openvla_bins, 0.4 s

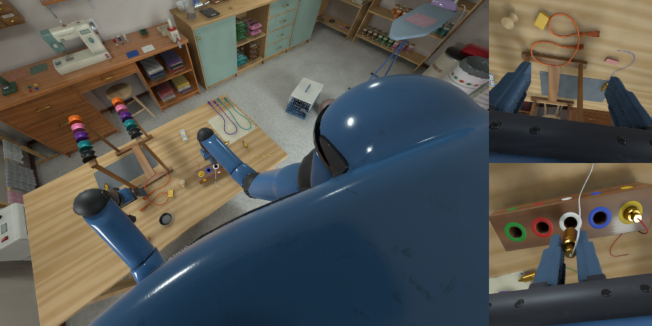R -173 -15 923, 0 47 88, -85 46 -25, 19. L -459 151 660, -20 19 96, -81 51 -28, 94. Camera 937, 0 -47 -88

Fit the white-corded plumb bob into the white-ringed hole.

128 137 143 128 128 128 1 128 128 128 128 128 128 255
